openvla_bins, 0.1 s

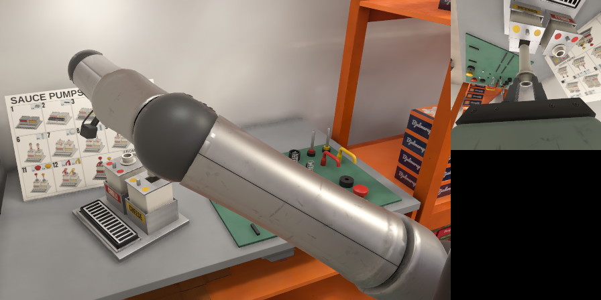R -181 -39 900, 30 47 83, -86 -24 44, 26. Camera 1458, -1 -88 -48

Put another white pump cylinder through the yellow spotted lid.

128 129 128 128 128 128 37
